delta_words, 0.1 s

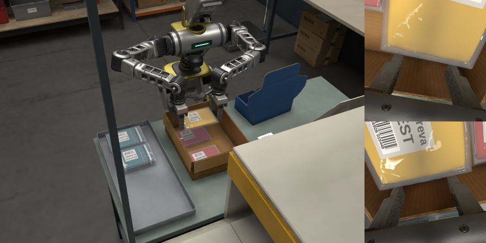R -15 1079 1223, 1 100 0, 35 0 -94, 60. L 158 1078 1286, -1 100 -1, -35 0 94, 60. Base. Camera 1200, 0 66 75, 100 0 0

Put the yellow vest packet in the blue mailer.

R right 6 up 24 away 3 tipright 1 L left 7 up 24 near 1 tipleft 1 close 1 B500500500
